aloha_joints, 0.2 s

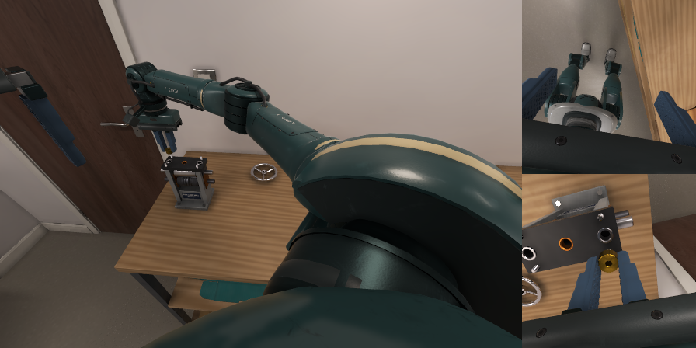R joints 88 30 -80 41 -97 94 -110, 628 -328 216, 0 1 -100, 86 52 1, 21. L joints 129 9 -90 88 -52 97 -98, 351 -32 445, 0 0 -100, 0 -100 0, 110. Torso joints 497. Base. Head -54 41. Camera 79 -68 572, 44 -61 -66, -81 -58 0
[2.245, 0.161, -1.569, 1.542, -0.906, 1.690, -1.718, 1.00, 1.535, 0.518, -1.404, 0.710, -1.695, 1.638, -1.927, 0.19, 0.497, 0.000, 0.000, 0.000, -0.947, 0.722]

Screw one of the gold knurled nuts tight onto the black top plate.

[2.245, 0.162, -1.569, 1.543, -0.906, 1.689, -1.718, 1.00, 1.535, 0.521, -1.404, 0.714, -1.694, 1.639, -1.927, 0.07, 0.497, 0.000, 0.000, 0.000, -0.946, 0.721]
